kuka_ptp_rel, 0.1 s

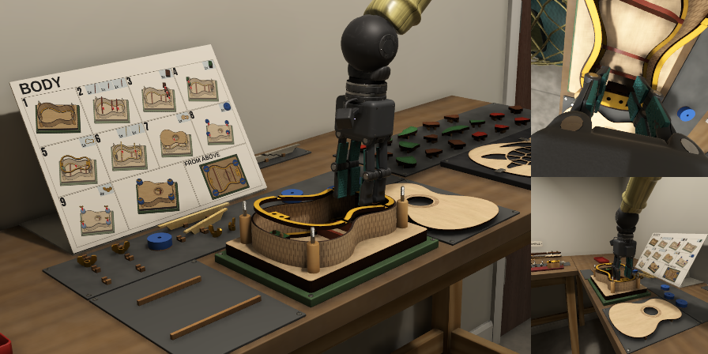R joints 131 39 33 131 -80 -44 -5, 555 -169 971, 2 10 -99, 98 -22 0, 41. Torso joints 710. Base. Camera -67 938 1437, 56 -76 -33, -82 -58 -4

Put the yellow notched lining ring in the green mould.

PTP_REL {A1 0.07, A2 -0.79, A3 -0.15, A4 -0.02, A5 -0.25, A6 -0.34, A7 0.83}
GRIP(31.6)
